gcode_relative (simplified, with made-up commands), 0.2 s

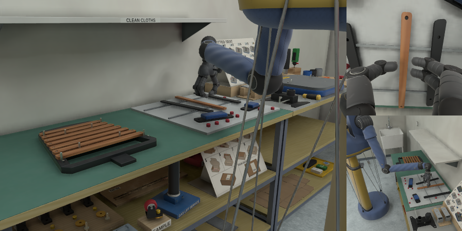R 428 -827 826, 0 1 -100, 49 87 0, 30, tips 0 -27 158, 15 25 160, -15 26 160. Base. Camera 82 763 1199, 30 -91 -28, -95 -32 0

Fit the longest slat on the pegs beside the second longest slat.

G91 G1 X25.5 Y-14.0 Z-11.4 A-0.1 B-0.1 C0.5 S29.7
